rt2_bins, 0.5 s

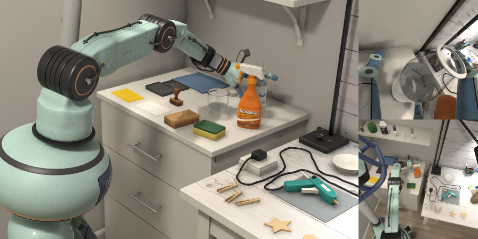R 522 596 99, 88 -4 -47, -4 -100 2, 142, tips 0 -82 146, 71 41 147, -70 41 147. Camera 348 -1417 870, -6 91 -41, 100 7 2

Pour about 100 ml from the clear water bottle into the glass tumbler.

0 96 127 183 128 128 128 0 128 128 128 128 128 128 128 128 128
